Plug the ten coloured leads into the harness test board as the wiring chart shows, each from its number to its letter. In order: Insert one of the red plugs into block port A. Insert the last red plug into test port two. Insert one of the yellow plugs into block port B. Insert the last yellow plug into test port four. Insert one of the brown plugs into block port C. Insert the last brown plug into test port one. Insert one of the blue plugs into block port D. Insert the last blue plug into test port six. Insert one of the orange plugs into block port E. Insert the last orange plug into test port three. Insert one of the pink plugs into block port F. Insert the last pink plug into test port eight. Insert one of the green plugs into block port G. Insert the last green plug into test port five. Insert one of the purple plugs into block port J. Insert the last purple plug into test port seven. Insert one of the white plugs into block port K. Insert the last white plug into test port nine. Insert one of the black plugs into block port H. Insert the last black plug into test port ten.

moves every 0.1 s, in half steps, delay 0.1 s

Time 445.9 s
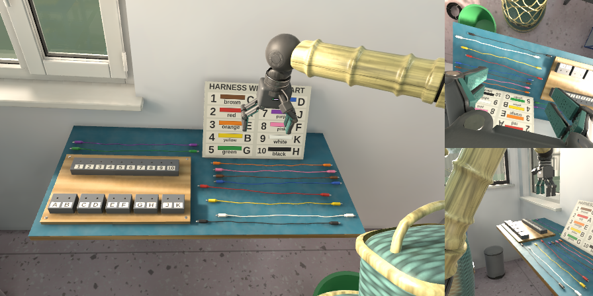C543 R548642427500600500400500500112e644570355

hold
B500500503
B500500510
B500500520
R496500500 B500500530
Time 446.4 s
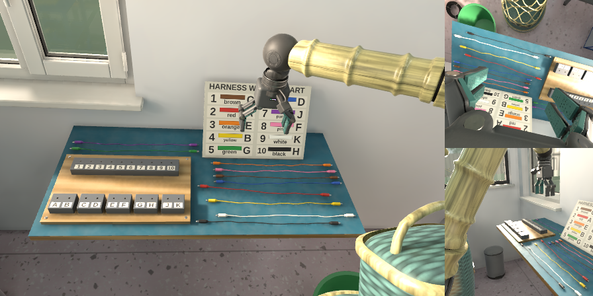C543 R546642427500600500400500498112e643570356

B500500540
B500500549
B500500557
R497500499 B500500564
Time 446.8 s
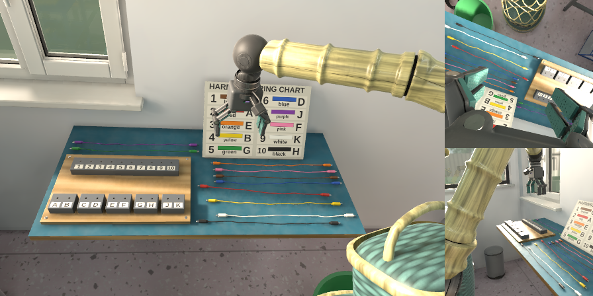C543 R526642421500600500401500485112e632570363

B500500570
B500500575
B500500578
R499500498 B500500579
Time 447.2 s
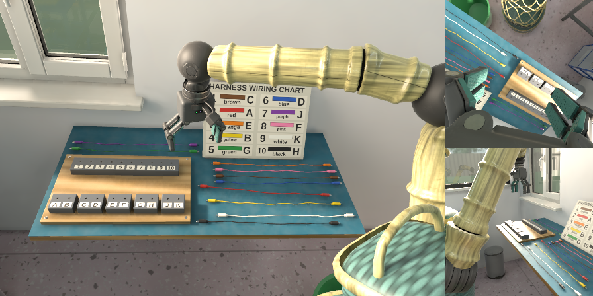C543 R494642406500600500407500464112e612570372

B500500581
B500500580
B500500579
B500500574
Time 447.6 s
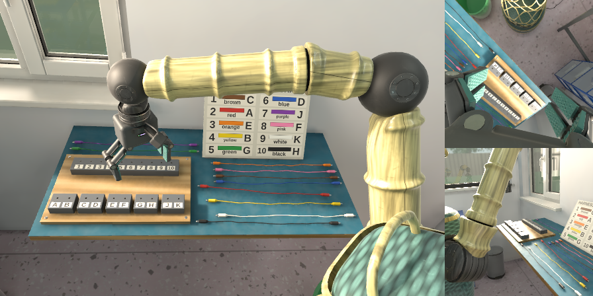C543 R464642381500600500418500443112e587570376

B500500570
B500500563
B500500557
B500500549
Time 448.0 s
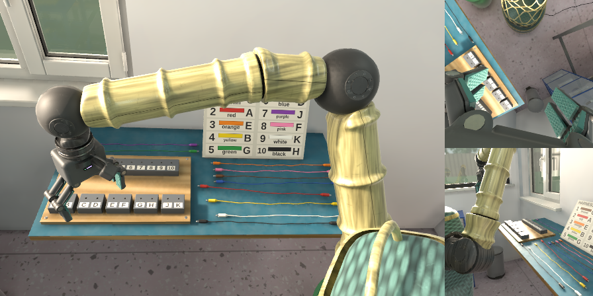C543 R445642355500600500431500427112e565570375

R501500502 B500500540
B500500531
B500500522
R503498501 B500500511
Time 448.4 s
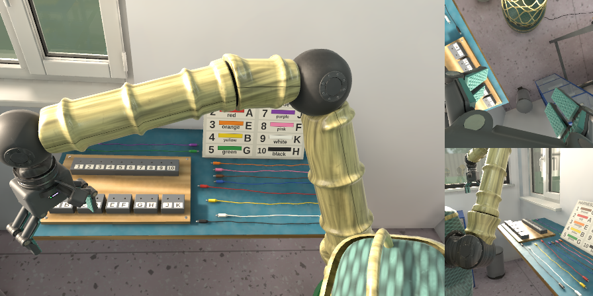C543 R436642340500600500440501420112e552570373

R503498503
hold
hold
hold
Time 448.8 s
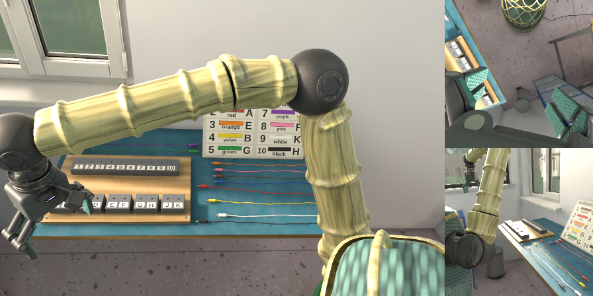C543 R435642339500600500441500419112e550570372

hold
hold
R505504507500498500460
R512510514500498500460
R525522531500496500460
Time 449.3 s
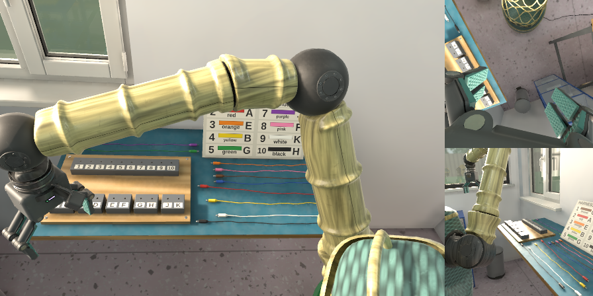C543 R436642339500600500441500419112e550570373

R536532546500492500460
R546544561500488500460e542512556
R555554571500488500472e551516568
R563564580500486500500e558520574
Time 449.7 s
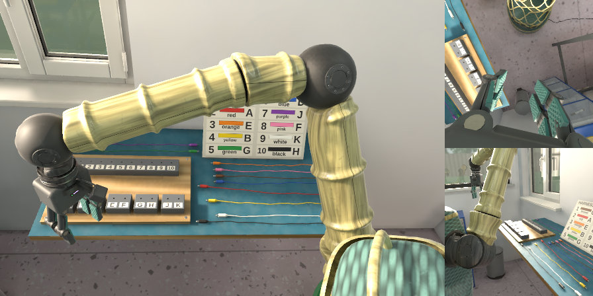C543 R443649349500600500446500416048e557571381

R566566583500486500500e560524573
R567568585500484500500e562528572
R567568585502484499500e562532568
R568562587502486499500e566534566
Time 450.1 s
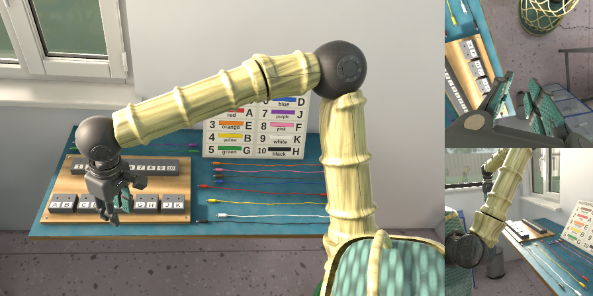C543 R457663367500600500456500410032e570576397

R568552589500486500500e569536565
R571542590501484502500e577538562
R572534592503484501500e582542558
R572528594502486499500e582546553
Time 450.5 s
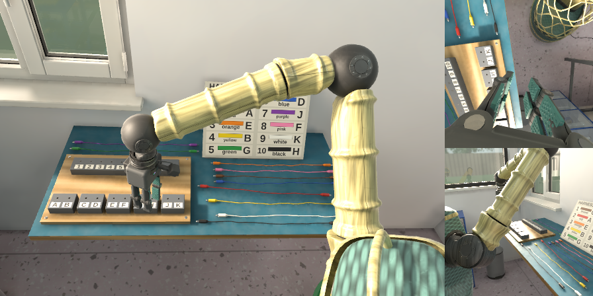C543 R472676386499600500466499406032e585584412

R572530594502486499500e582548549
R568538589502486499500e576550545
R565548586502486499500e572556544
R562560583502486499500e565560543
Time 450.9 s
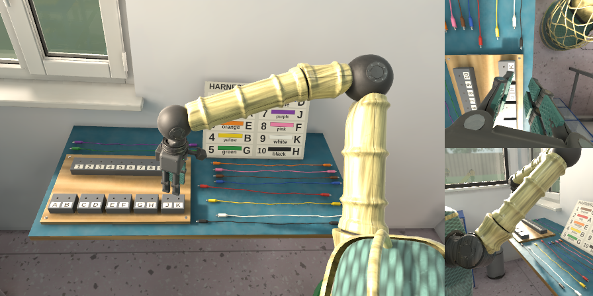C543 R487683406498600500477499403032e603595424

R562572583502484499500e561562540
R561578581502484499500e560564536
R557576576502486499500e556564531
R552574570502488499500e550562527
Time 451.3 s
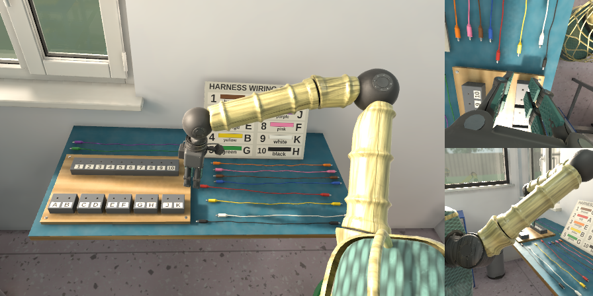C543 R500698424498600499488499401032e618610433

R546570561502488499500e542556524
R537558548502490499500e531546518
R526546537502494499500
R513530523
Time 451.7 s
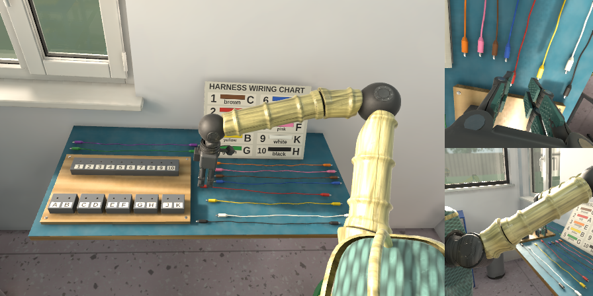C543 R511714438498600499497499400032e627622439

R506518509502498499500
R501508502
hold
hold
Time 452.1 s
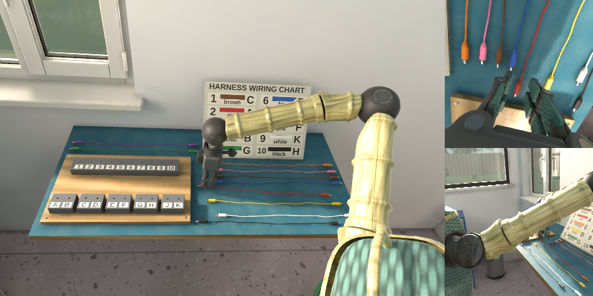C543 R513719441498600500499500400032e628625440

hold
hold
R499498498
hold
R499498498
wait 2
R499502498500500500486
R498506496
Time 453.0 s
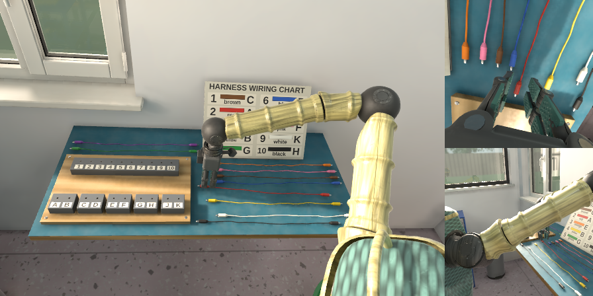C543 R513719441498600500499500400032e628625440

R498508496
R498510496499502498500
R499510498
R499510498
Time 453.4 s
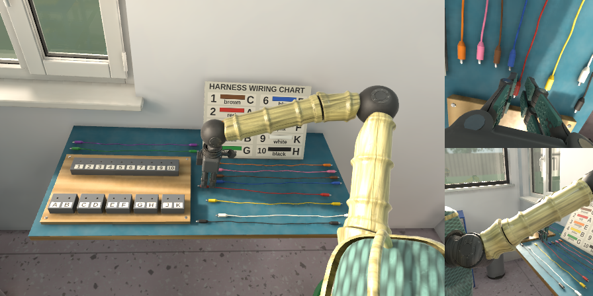C543 R512721440499600500499500400018e627625440

R501510497
R500512496
R498512496
R499510498
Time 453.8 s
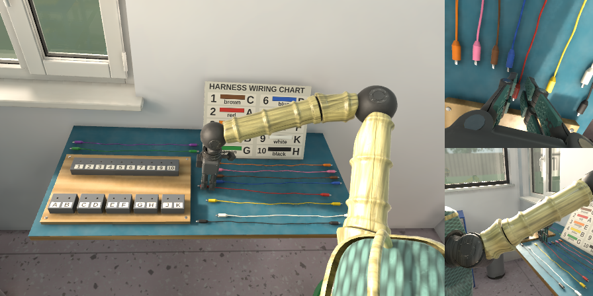C543 R512723440499600500498500400018e626625440

R500508500
R500508500e497506503
R499506498e497506503
Re496502502
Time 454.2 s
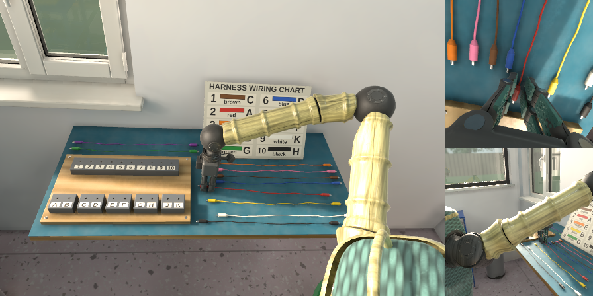C543 R512725440499600500498500400018e626625441

hold
hold
R500500500502500499482
hold
hold
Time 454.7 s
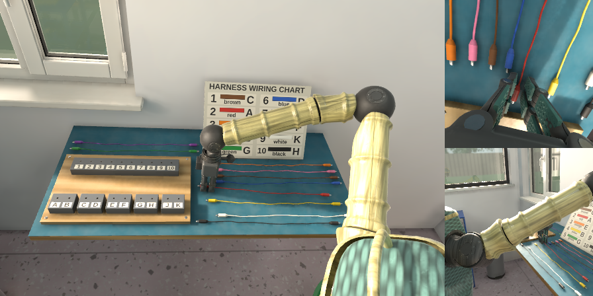C543 R512725440499600500498500400015e625625441

hold
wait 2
R497492499
R496484500501498497500
R484470502504494494500
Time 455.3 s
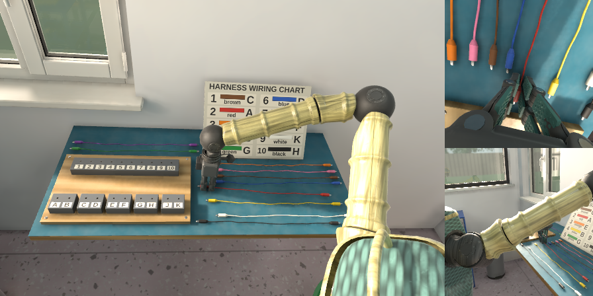C543 R512725440500600500498500400010e625625441

R468456506509490490500e452460489
R448446510516484485500e417442482
R433444510522480480500e391434477
R417448508525476477500e372442476
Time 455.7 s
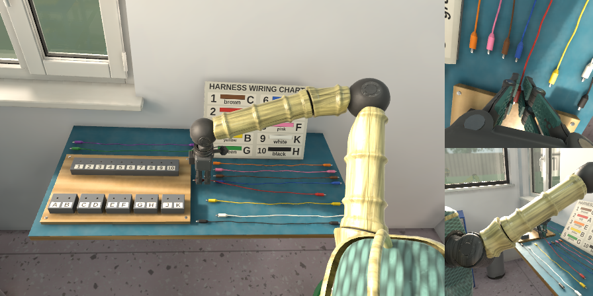C543 R506717442506600507506506400010e615617438

R406456508526474474500e355446468
R398468504528472474500e345452457
R394478500530472473500e342460450
R389484497530470473500e339472442
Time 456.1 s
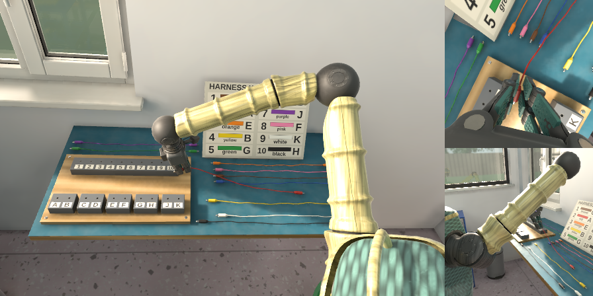C543 R486707443521594528528522406010e584605431

R380488497530468473500e336484435
R375490495532468472500e336496426
R370492492534468471500e340508418
R369492490534466471500e347520415
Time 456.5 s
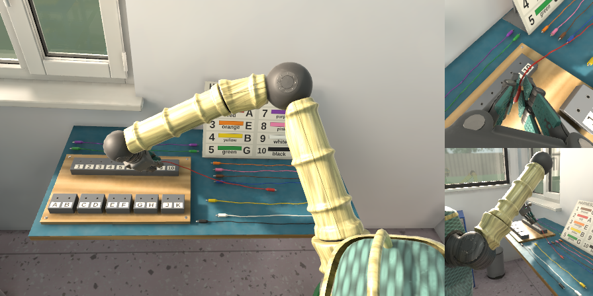C543 R461704442531579553553532422010e549601416

R367494491533464469500e357530413
R369494490533466469500e368538413
R368494489536466471500e376548412
R373496485536464471500e391550412
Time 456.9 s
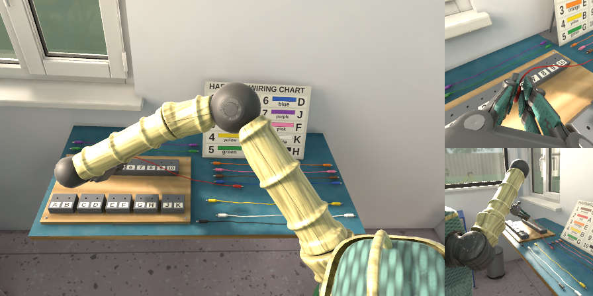C543 R432703440531556577577532445010e518608398

R382496470535464469500e403550410
R396496456533464469500e419542412
R409496435533464469500e436538422
R425500422532466472500e449530428
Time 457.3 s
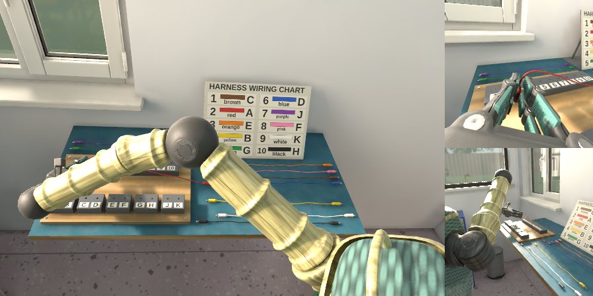C543 R406702433519529594594522474010e496619378

R445506417529470475500e457520427
R461508421525476477500e468510431
R474512435518480482500e476510451
R485512457513486488500e487514484
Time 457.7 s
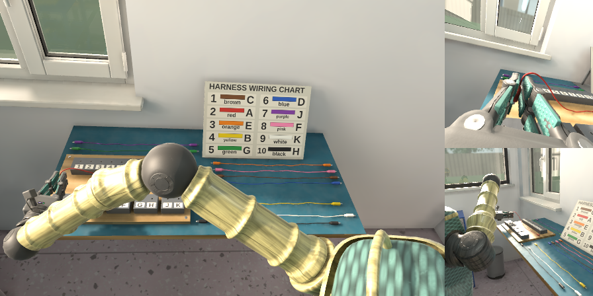C543 R393703415501506600600506499010e487624362

R493512477e494516507
R496508491503498497500e499514513
hold
hold
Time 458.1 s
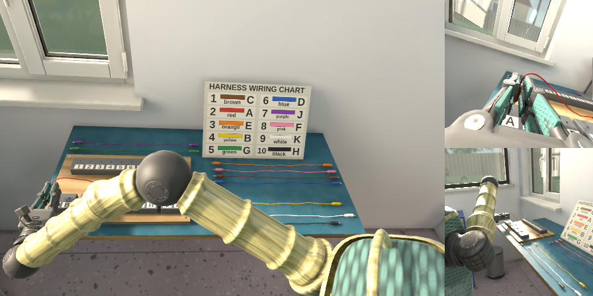C543 R391705408495501600600500505010e485627362

hold
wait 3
R502500499
R502502499
hold
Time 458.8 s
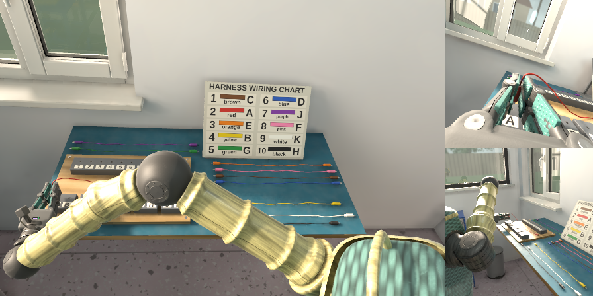C543 R391706408495500600600500505010e485627362

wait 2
R500500500
R500506500
R500510500
R499512498
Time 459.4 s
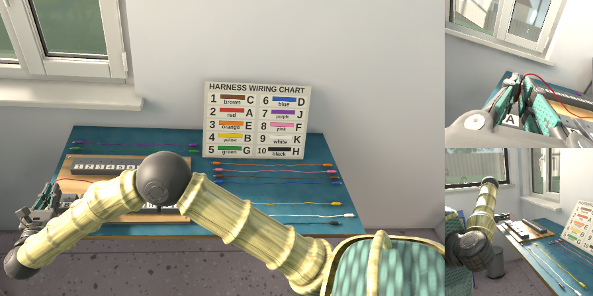C543 R391707408495500600600500505010e485628362

R499510498
R500508500
R501508502
R500508500
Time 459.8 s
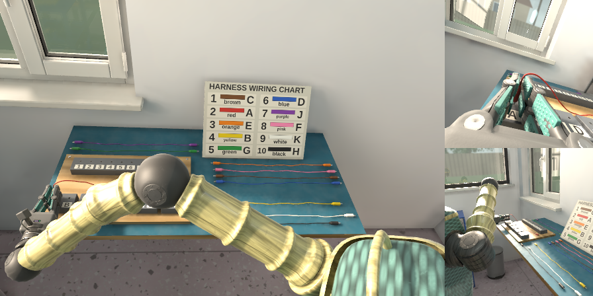C543 R391709408495500600600500505010e484629361

R500510500
R500512500
R501512502
R501514502
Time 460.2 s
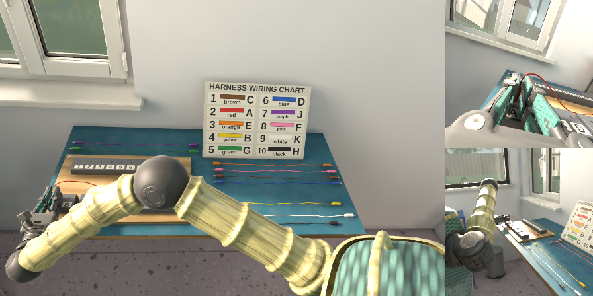C543 R391710408495499600600500505010e484630361

R501516502
R500520500e497512510
R500520500
R501518502
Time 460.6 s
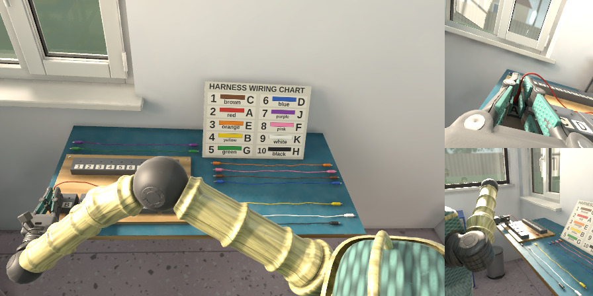C543 R391711408495499600600500505010e483631361

R501522502
R498502501500500500500
R498502501497500499500
hold
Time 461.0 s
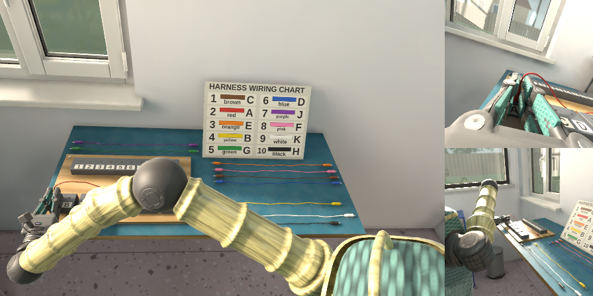C543 R391711408495499600600500505010e483632361

hold
hold
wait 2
R500502500498498501500
R500500500
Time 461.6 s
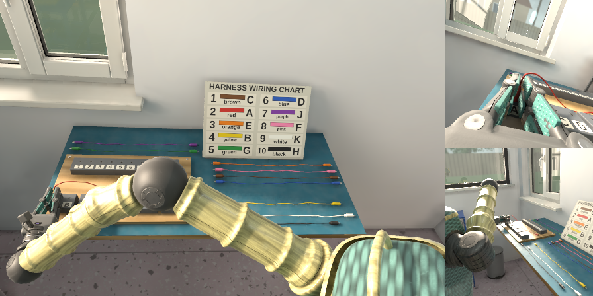C543 R391711408495499600600500505010e483631361

R500498500
hold
R500496500
hold
hold
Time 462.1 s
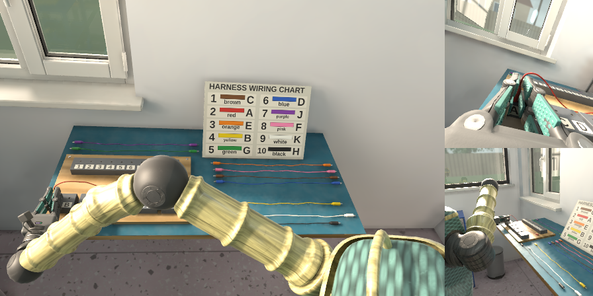C543 R391711408494500600600500506010e484631361

R500498500
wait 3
R500498500500500500510
R500498500500500500507
hold
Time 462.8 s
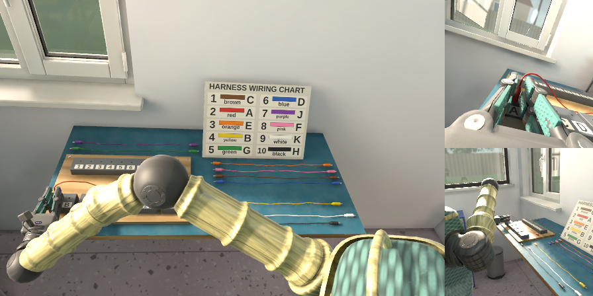C543 R391711408494500600600500506020e484630361

hold
R501500497
R501496493
R500488489
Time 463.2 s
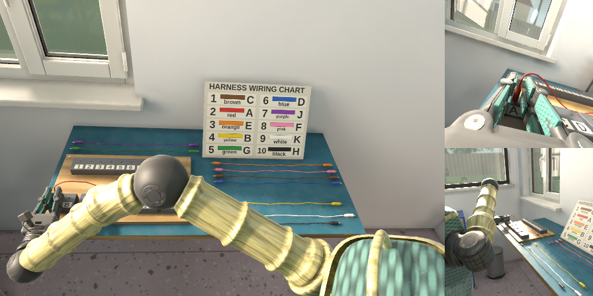C543 R391711408494500600600500506018e484630361

R501472487
R505456485
R514442488500502500500e520458496
R523434493500504500514e527452504
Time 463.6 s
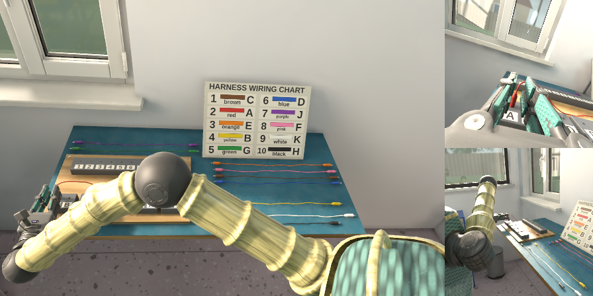C543 R392704405494500600600500506018e485626359

R541434505498510501500e534446510
R559440517497514503500e538444515
R576456528495520504500e540450525
R591474534495528504500e538464534
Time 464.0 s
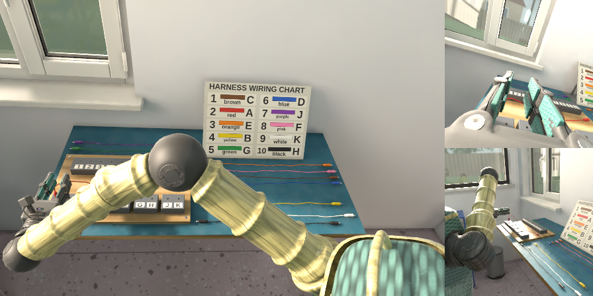C543 R402690407502502600600502498032e492614361

R603490540493536505500e535474540
R610496544491542506500e528470515
R615500544490546506500e523470499
R614498542490550506500e520470490
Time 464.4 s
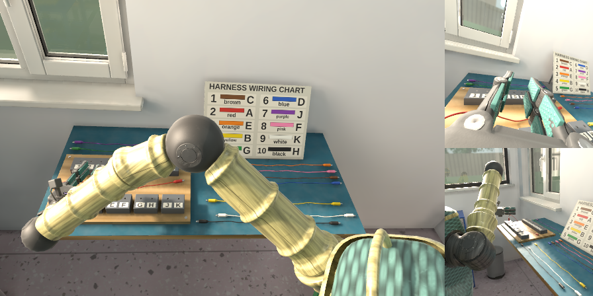C543 R424688416527508596596505473032e500606367

R612500543490554506500e514476488
R611502546488554507500e514478492
R610510544488554507500e518486512
R608518543489554509500e515494520
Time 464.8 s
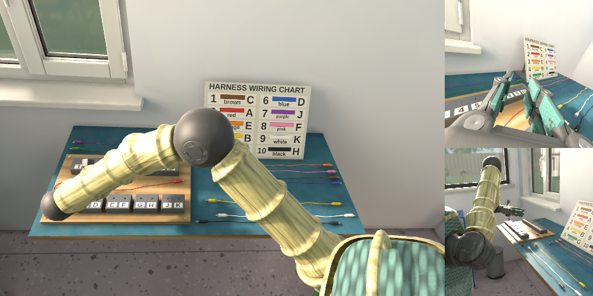C543 R449688426559518578579505439032e504600365

R604534544489554509500e509506529
R599546542488552507500e499514524
R585558535490548506500e497524536
R572562529491542506500
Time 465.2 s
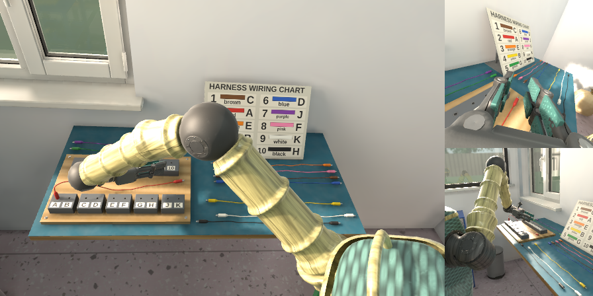C543 R468694434581526553554503416032e506600370

R555558525493532505500
R542548518495524504500
R525532507497514503500
R510520503498506501500
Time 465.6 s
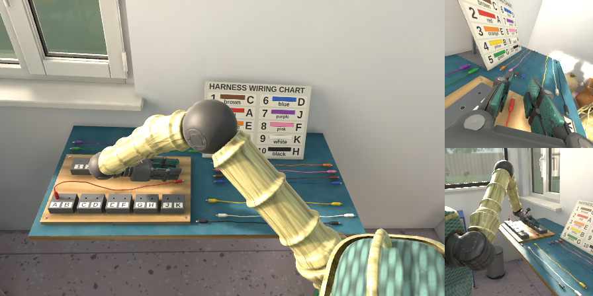C543 R481707440590532529530500405032e507606381

R503508501
R502502499500502500500
hold
R500500500
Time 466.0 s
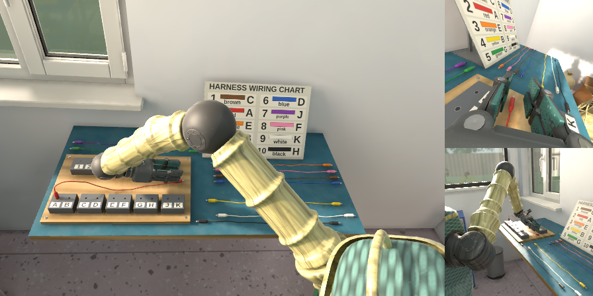C543 R482709440591532527528500404032e507608383

hold
hold
R500504500500500500486
R500510500
R501520502
